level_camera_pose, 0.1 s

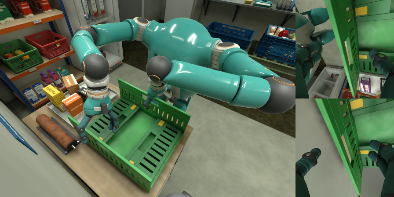R -154 453 257, -7 93 -36, 72 30 62, 89, tips 0 -54 146, 12 53 147, -12 53 147. L 56 451 429, 7 92 38, -72 31 -62, 90, tips 0 54 145, 12 -53 147, -12 -53 147. Base. Camera 619, 2 72 69, 100 -3 0
R461613314493593464572530562089t500500500i500500500m500500500 L514613357507592538428531438090t500500500i500500500m500500500 B500500500

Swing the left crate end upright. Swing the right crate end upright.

R463614322485593465580532550090 L513613349514592536419532451090t500500501
